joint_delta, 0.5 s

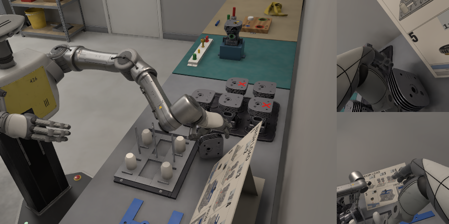R joints 45 52 5 140 -125 84 -89, 510 -129 311, 42 76 -49, 90 -29 33, 104, tips 9 -10 133, 25 112 135, 7 113 135, -11 113 131. L joints 97 28 -103 47 77 -88 77, 836 261 106, -25 25 -94, -71 -71 0, 104, tips 9 10 133, 25 -112 135, 7 -113 135, -11 -113 131. Torso joints 623. Base. Camera 1228 -530 885, -48 65 -59, 83 55 -6

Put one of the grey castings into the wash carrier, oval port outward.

L464498501513477521530499t501496501i500504501m500502500r500502500 B500500500
